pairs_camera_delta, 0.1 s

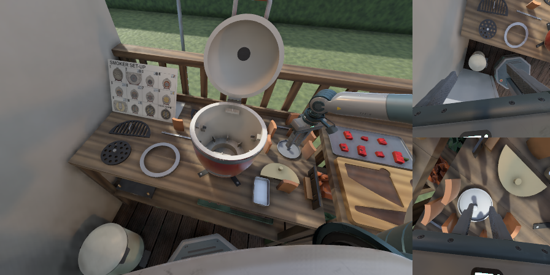R 416 31 788, 0 61 79, -96 21 -16, 39. L -516 -137 323, 0 62 79, 99 -13 10, 128. Base. Head -9 52. Camera 724, 0 -61 -79

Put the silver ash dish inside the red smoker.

R: position x=+12 y=-7 z=+14 rotation rx=-0.1 ry=+0.0 rz=+0.0 | L: position x=+0 y=+0 z=+0 | base forward=+0 left=+0 turn_left=+0.0 | head pan=+0.1 tilt=+0.0
